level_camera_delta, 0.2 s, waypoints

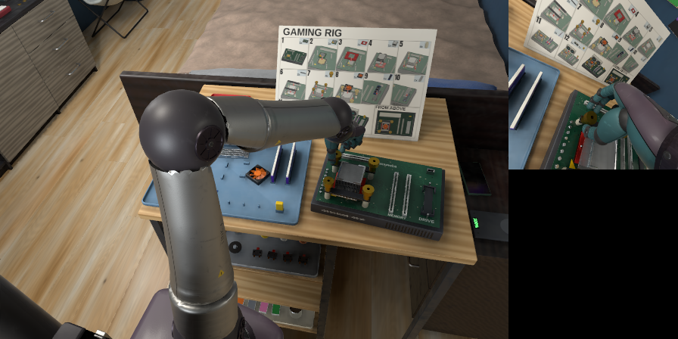R 147 665 653, 0 100 0, 47 0 88, 29, tips 15 25 125, 24 69 126, 6 69 125, -10 40 66, -22 39 59. Base. Camera 774, -6 73 68, 100 8 0

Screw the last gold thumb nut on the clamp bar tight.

R500501500500500500474t502517496i498490498m500492498r500500499l500500499 B500500500
